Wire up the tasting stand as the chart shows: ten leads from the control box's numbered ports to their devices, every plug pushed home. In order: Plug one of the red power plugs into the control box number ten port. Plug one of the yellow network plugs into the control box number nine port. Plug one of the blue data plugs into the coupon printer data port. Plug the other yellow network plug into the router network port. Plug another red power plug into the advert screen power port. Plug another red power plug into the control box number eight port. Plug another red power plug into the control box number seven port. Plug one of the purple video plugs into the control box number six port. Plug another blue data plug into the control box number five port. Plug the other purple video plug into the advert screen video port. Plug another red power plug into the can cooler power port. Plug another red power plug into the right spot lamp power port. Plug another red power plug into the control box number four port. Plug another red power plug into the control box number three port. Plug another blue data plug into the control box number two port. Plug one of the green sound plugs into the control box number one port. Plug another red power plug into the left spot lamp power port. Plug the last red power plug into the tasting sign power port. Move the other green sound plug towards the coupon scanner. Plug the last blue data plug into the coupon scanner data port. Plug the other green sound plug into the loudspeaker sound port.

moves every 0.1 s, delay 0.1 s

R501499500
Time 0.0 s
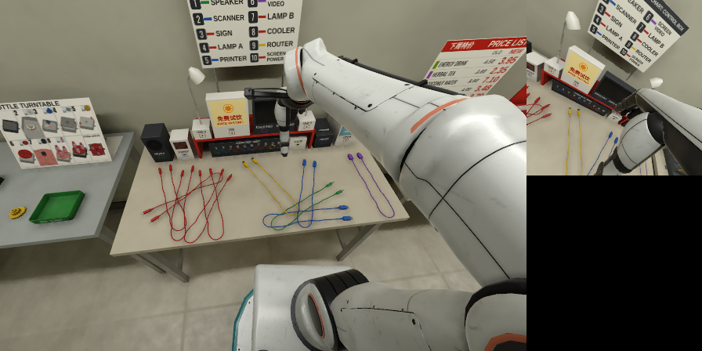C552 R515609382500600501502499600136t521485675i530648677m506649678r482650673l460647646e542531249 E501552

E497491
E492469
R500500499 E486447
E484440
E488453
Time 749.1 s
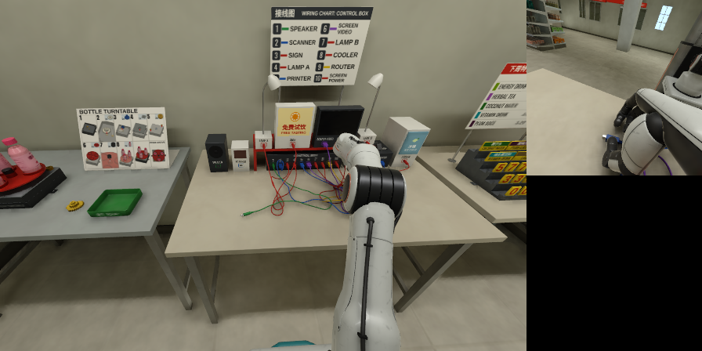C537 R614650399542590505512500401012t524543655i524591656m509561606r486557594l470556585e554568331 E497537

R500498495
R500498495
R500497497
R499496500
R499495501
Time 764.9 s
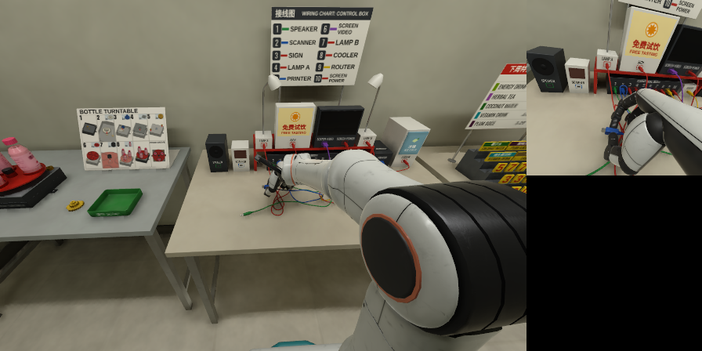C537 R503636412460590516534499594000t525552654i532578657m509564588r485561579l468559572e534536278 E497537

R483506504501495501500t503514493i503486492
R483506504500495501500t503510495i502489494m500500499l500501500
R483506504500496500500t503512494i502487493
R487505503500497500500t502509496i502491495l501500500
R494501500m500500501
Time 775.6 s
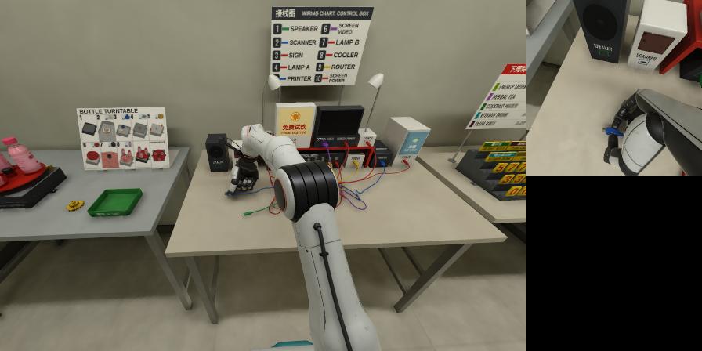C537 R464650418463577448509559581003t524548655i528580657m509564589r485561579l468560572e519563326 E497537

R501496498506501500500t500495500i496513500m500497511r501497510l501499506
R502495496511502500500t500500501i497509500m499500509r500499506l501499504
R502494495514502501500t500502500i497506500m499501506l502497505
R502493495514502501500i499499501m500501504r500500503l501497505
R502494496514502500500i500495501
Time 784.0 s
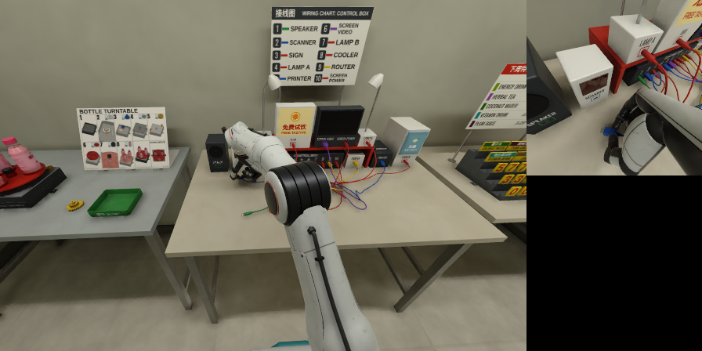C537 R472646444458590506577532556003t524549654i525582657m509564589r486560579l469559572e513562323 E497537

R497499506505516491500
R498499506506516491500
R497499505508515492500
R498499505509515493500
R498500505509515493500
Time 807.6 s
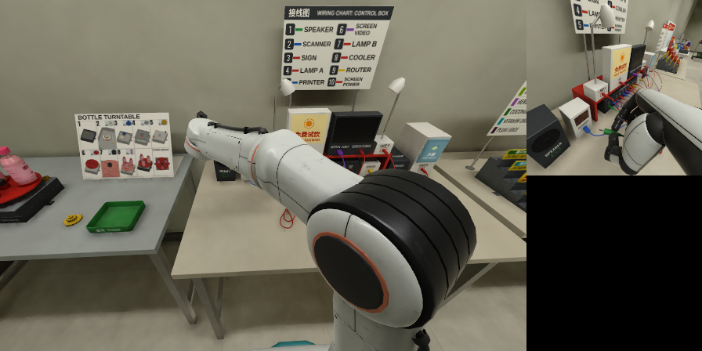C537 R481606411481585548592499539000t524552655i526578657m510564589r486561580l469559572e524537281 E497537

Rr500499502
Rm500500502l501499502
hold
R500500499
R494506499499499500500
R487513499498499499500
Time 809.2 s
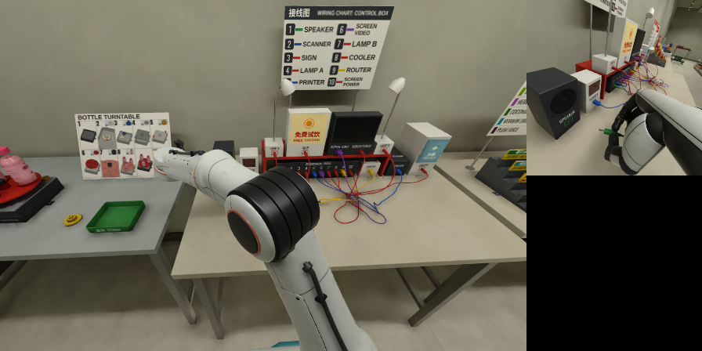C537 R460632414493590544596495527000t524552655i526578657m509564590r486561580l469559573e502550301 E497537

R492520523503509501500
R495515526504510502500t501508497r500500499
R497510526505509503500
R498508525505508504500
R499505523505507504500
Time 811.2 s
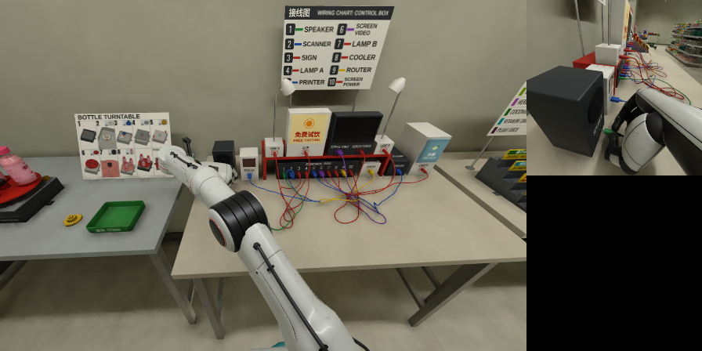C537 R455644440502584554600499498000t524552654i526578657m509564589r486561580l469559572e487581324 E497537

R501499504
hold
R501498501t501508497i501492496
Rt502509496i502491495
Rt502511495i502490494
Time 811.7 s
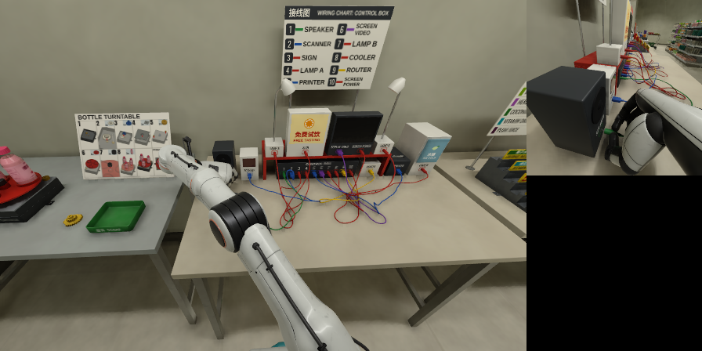C537 R455644441502584554600499498000t524552654i526578657m509564589r486561580l468560572e486583325 E497537

Rt502514493i503486492l501500501
R501498503t503521488i504480487m500500501
R500497506500499500500t504523488i505478486
R500497508500498500500m499500500
R501496509m500500499
R501497511501499500500
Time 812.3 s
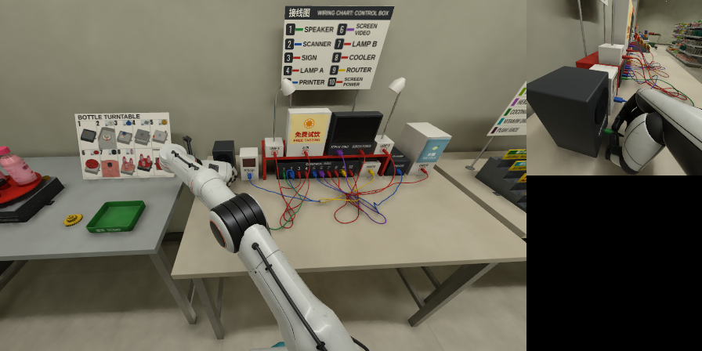C537 R454644442501585553600499498000t523553654i526578657m509564590r486561580l469560573e486584326 E497537

R500498511
hold
R501498507
hold
hold
R501498502t503511495i502487494
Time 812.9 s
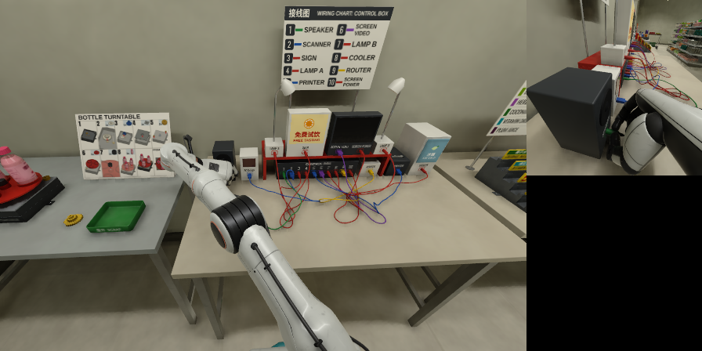C537 R454644445501584554600500499000t521554654i526579657m509564589r486561580l469560573e486587327 E497537

R500499499t501500500i500499500
R500499498500500500500t500499500i500501500
Rt500498500i500502500
Rt500498500i500502500
Rt500497500i500503500
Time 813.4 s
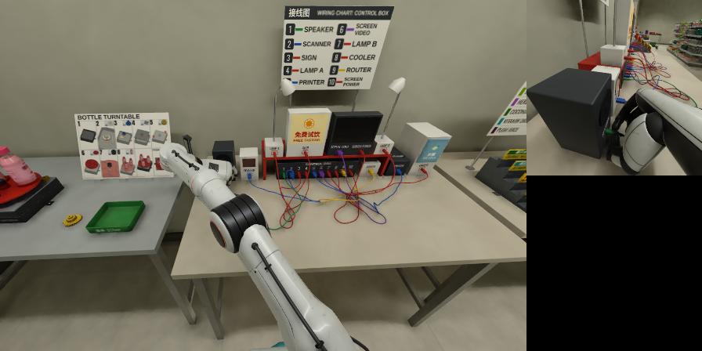C537 R454644444501584554600500499000t521553654i526580658m509564589r486561580l469560573e486586326 E497537

Rt501493500i499509499m500499506r500497504l501497503
Rt502494501i499509499m500499508r500498504l500498504
Rt502496500i499505499m499499508r500497509l501497508
Rt502499500i499500500m499500508l500499505
Ri500498500m500499508r500500505
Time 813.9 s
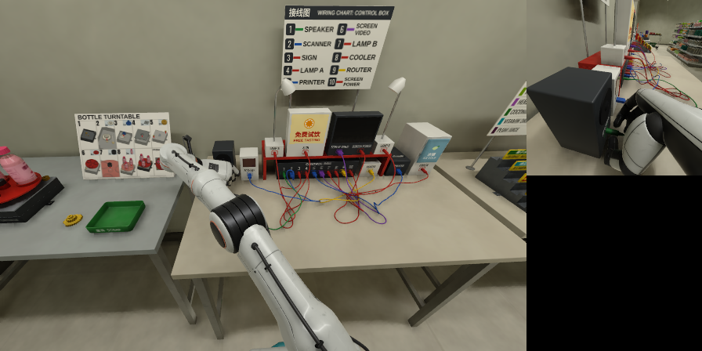C537 R454644444501584554600499499009t523546655i525590657m509563597r486558585l469557577e486586326 E497537

Rm500500503r500500503l501500502
R502495496t500494501i499504500m500500503r500500503l501500502
R502489491t500489501i499510499m500500502r500500503l501500502
R502485486i499509500r500500502l500500502
R502486481499498501500m500500501l500500502
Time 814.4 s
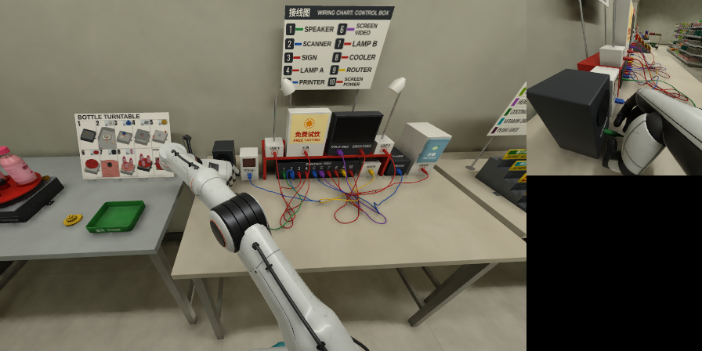C537 R454642442501584554600499499016t524540655i524593657m509562604r486558592l470556582e486583325 E497537

R503488478499496501500t500498499i500502500
R503488477499495500500
R504488476498496499500
R505487472497496499500
R511482468496495498500
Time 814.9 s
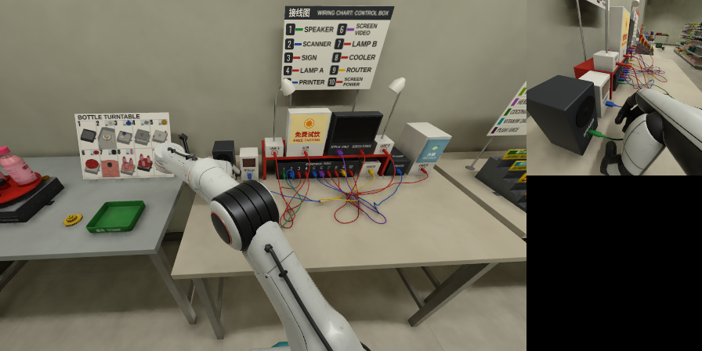C537 R455636431497585553600500506025t524534654i524599656m509562605r486558593l469556584e492567315 E497537

R520474462495493498500
R529468463495492499500
R537464468496493500500
R543463476497495501500
R547463481498496502500
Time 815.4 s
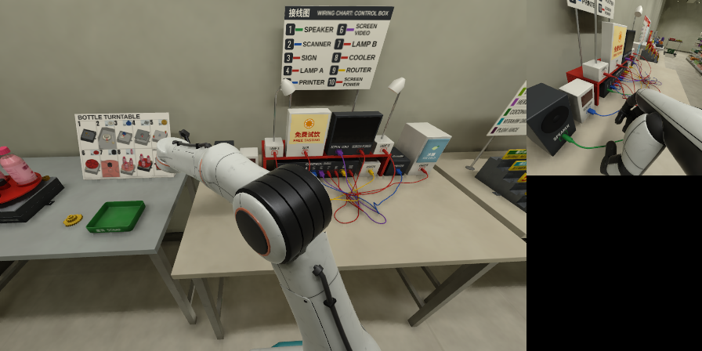C537 R467623413492588547598499520025t524534654i524599656m509562605r486558593l469556584e507546297 E497537

R550464485500497502500
R551468487500499502500
R555473490501501502500
R557479495501502502500
R560485498500503501500
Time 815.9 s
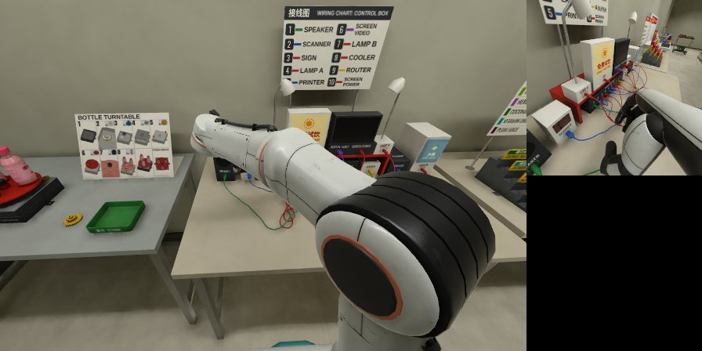C537 R494605405485587546597503525025t524534654i524599656m509562605r486558593l469556584e528536278 E497537

R560490501500504500500
R561493503501504499500
R561494503501505499500
R561494504501506499500
R561495505501506499500
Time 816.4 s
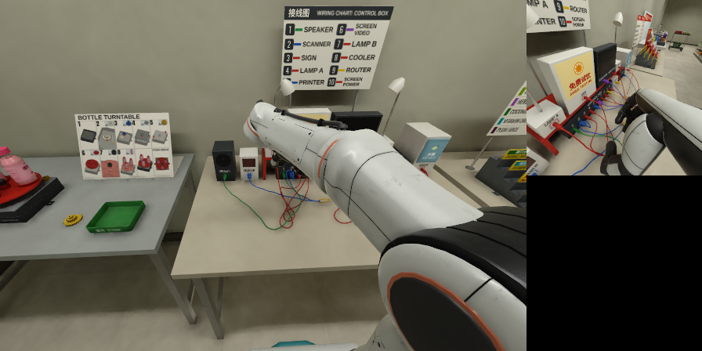C537 R526600405486587548598505520025t524534654i524599656m509562605r486558593l469556584e535534267 E497537

R561497508500505498500
R560498512501505498500
R559499517501505498500
R557501521501505498500
R556502524501505498500
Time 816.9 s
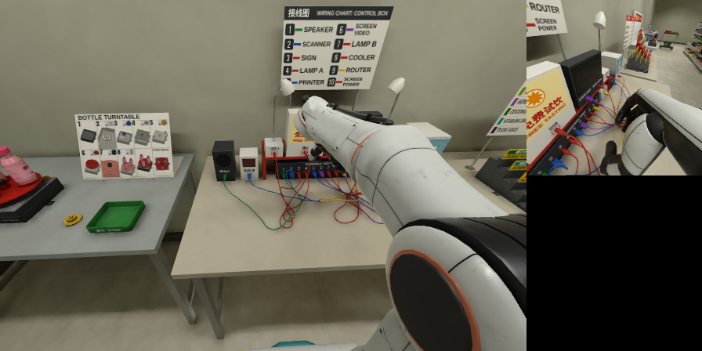C537 R558599411490587549599504512025t524534654i524599656m509562605r486558593l469556584e536535269 E497537

R556503525501504497500
R555504525502503497500
R556504526502502497500
R549503523502502497500
R541502519503503497500
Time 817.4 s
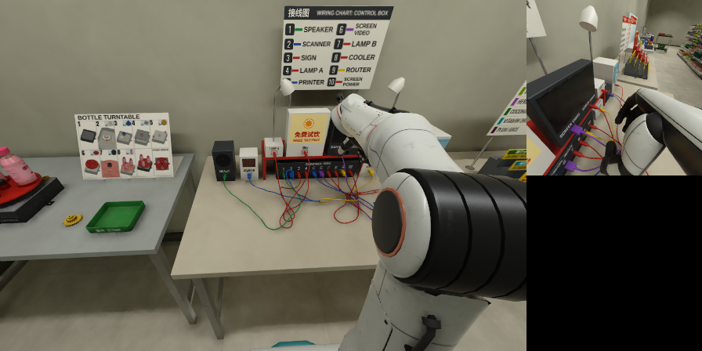C537 R585601423495587550600502508025t524534654i524599656m509562605r486558593l469556584e540537285 E497537

R527501512
R511500505
R502499501
hold
hold
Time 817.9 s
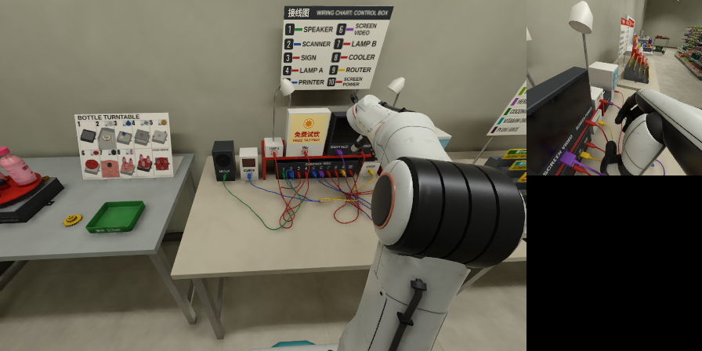C537 R601602430498586551600499506025t524534654i524599656m509562605r486558593l469556584e543539292 E497537

R500499500
hold
R499499500
R499499500
hold
hold
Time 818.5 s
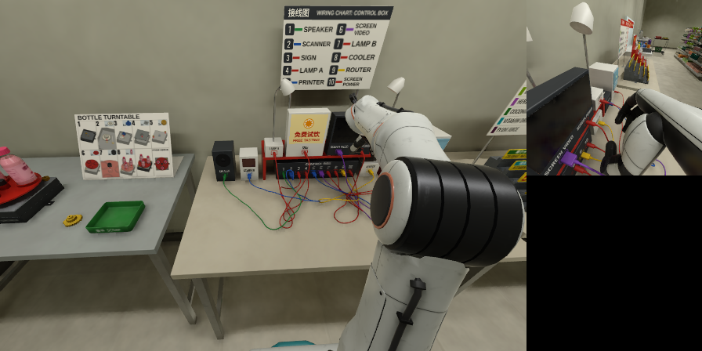C537 R600602430498585552600499505025t524534654i524599656m509562605r486558593l469556584e543539292 E497537

R504499491500501500500t499498500i499502500
R509499481499502500500t497493509i498507509
R514498471t496490517i498512520
R517499465499499501500t499488519i499512519
R520499460500498501500t502492512i500507510
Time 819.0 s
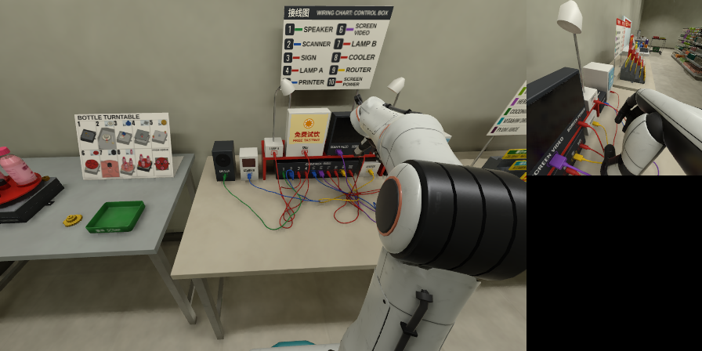C537 R604602423499586551600499504036t521527664i522608668m509562605r486558593l469556584e543538287 E497537

R521499460501498500500t501496505i500503503
R518499465t501499501
R513499473
R507499485499501499500t500498501
R502500495t499498501
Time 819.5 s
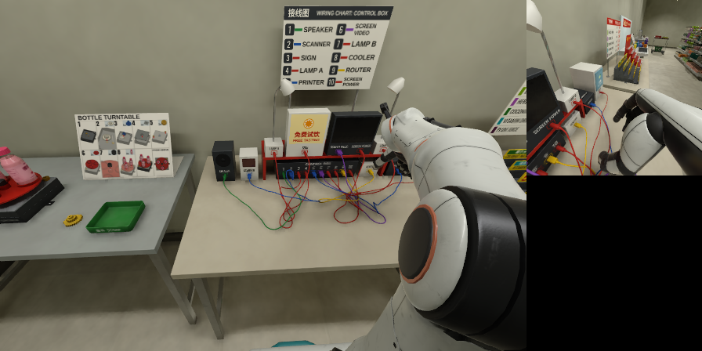C537 R613602405497585552600499507048t522519676i521616678m509562605r486558593l469556584e540535273 E497537

hold
hold
hold
hold
hold
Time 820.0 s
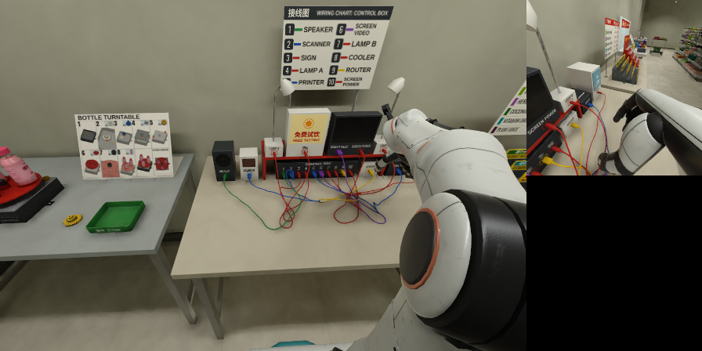C537 R614602403498586551600499506050t521517677i521616678m509562605r486558593l469556584e540535272 E497537

hold
R500499499
hold
hold
hold
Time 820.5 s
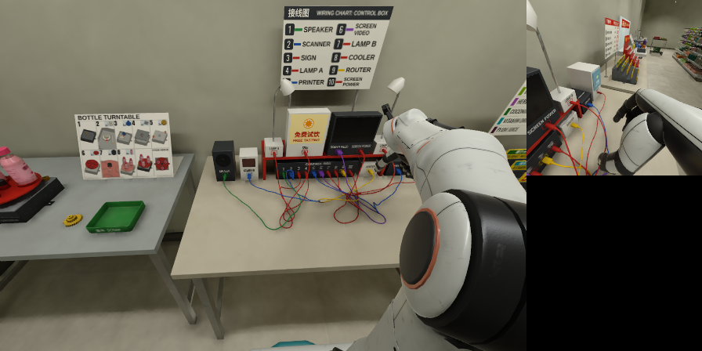C537 R614602403498586551600499506050t521517677i521616678m509562605r486558593l469556584e540535272 E497537

hold
hold
hold
hold
hold
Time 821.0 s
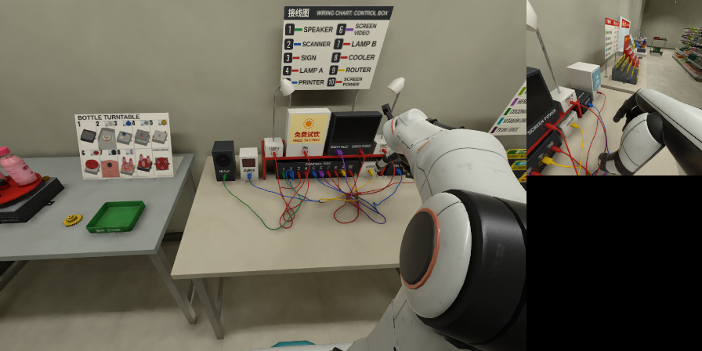C537 R614602403498586551600499506050t521517677i521616678m509562605r486558593l469556584e540535272 E497537

done
